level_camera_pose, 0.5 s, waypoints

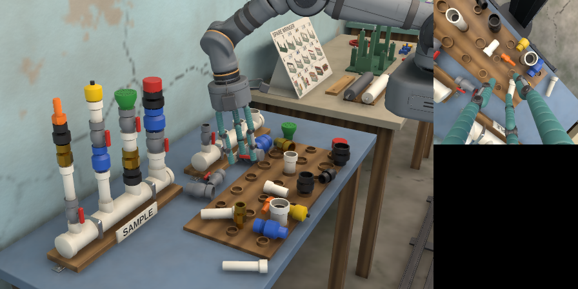R 66 571 1139, 20 98 -6, 81 -20 -55, 49. Base. Camera 1504, 0 43 90, 100 0 0
R516643535520598494581480445049 B500500500

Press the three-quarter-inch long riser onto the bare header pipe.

R512659522510600498599490490049
